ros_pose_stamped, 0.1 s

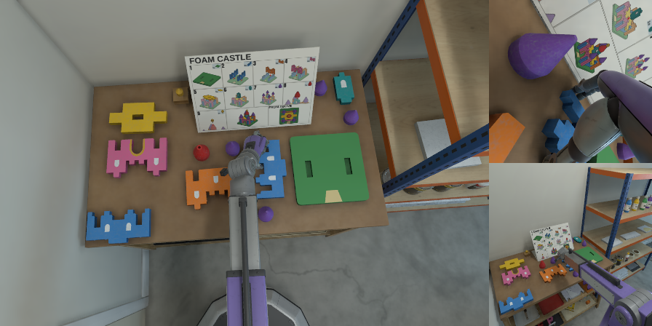R 717 -365 838, -15 -38 -91, 92 -39 0, 93, tips 15 -9 122, 24 102 120, 6 104 123, -9 32 78, -18 32 71. Base. Camera 395 -154 2004, 25 -12 -96, -44 -90 0
pose: {position: {x: 0.7174, y: -0.3649, z: 0.8379}, orientation: {x: 0.814, y: 0.542, z: -0.172, w: 0.117}}
gripper: {position: 0.0931}
thumb: {thumb_x: 0.0149, thumb_y: -0.0085, thumb_z: 0.1219}
index: {index_x: 0.0240, index_y: 0.1022, index_z: 0.1196}
middle: {middle_x: 0.0060, middle_y: 0.1041, middle_z: 0.1227}
ring: {ring_x: -0.0087, ring_y: 0.0319, ring_z: 0.0785}
little: {little_x: -0.0185, little_y: 0.0320, little_z: 0.0708}
base: {forward: 0.0000, left: 0.0000, turn_left: 0.000}

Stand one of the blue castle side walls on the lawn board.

pose: {position: {x: 0.7175, y: -0.3649, z: 0.8382}, orientation: {x: 0.814, y: 0.542, z: -0.172, w: 0.117}}
gripper: {position: 0.0862}
thumb: {thumb_x: 0.0149, thumb_y: -0.0016, thumb_z: 0.1219}
index: {index_x: 0.0240, index_y: 0.0962, index_z: 0.1216}
middle: {middle_x: 0.0060, middle_y: 0.0971, middle_z: 0.1227}
ring: {ring_x: -0.0087, ring_y: 0.0319, ring_z: 0.0779}
little: {little_x: -0.0182, little_y: 0.0322, little_z: 0.0713}
base: {forward: -0.0002, left: -0.0002, turn_left: 0.000}
